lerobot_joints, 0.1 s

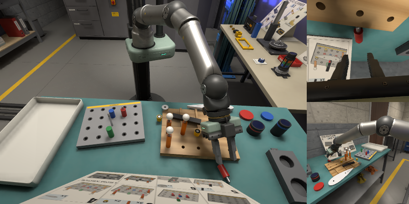R joints -12 69 -18 47 19 23 -1, 900 61 80, 69 -2 -73, 3 100 0, 38. Torso joints 504. Base. Camera 1044 -209 538, -69 19 -70, 27 96 -1
{"j1.pos": -12.1, "j2.pos": 69.2, "j3.pos": -17.8, "j4.pos": 46.9, "j5.pos": 18.7, "j6.pos": 22.5, "j7.pos": -0.6, "grip.pos": 35, "t1.pos": 504.3, "forward.pos": 0.0, "left.pos": 0.0, "turn_left.pos": 0.0}

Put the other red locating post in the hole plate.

{"j1.pos": -11.5, "j2.pos": 72.2, "j3.pos": -16.9, "j4.pos": 44.4, "j5.pos": 18.8, "j6.pos": 20.1, "j7.pos": -1.2, "grip.pos": 35, "t1.pos": 504.5, "forward.pos": 0.0, "left.pos": 0.0, "turn_left.pos": 0.0}
